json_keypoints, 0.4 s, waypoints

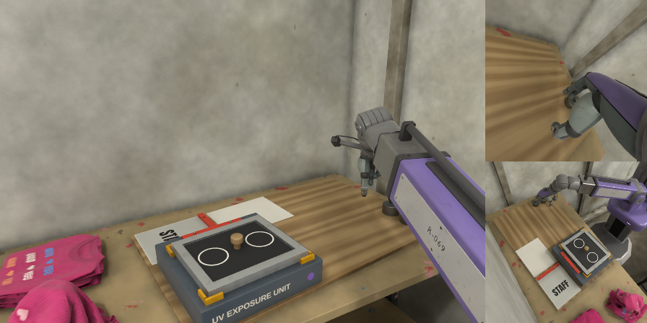R 576 -350 131, 0 1 -100, 51 -86 -1, 63, tips 15 9 122, 23 87 123, 6 86 123, -9 32 79, -18 32 71. Base. Camera 24 438 531, 78 -54 -33, -58 -81 -4
{"arm": {"points": [575.8, -351.3, 251.1, 554.6, -314.4, 131.5, 596.6, -385.9, 130.7], "thumb": [14.9, 8.6, 121.8], "index": [23.4, 86.7, 123.2], "middle": [5.8, 86.3, 123.1], "ring": [-8.8, 31.7, 78.6], "little": [-18.0, 31.9, 70.6]}, "base": [0.0, 0.0, 0.000]}

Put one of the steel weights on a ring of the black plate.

{"arm": {"points": [568.5, -473.4, 209.5, 547.2, -437.1, 89.6, 589.2, -509.2, 89.4], "thumb": [15.0, 7.7, 121.7], "index": [23.2, 86.8, 122.9], "middle": [5.8, 86.5, 123.2], "ring": [-9.0, 31.6, 77.5], "little": [-17.4, 32.3, 71.2]}}
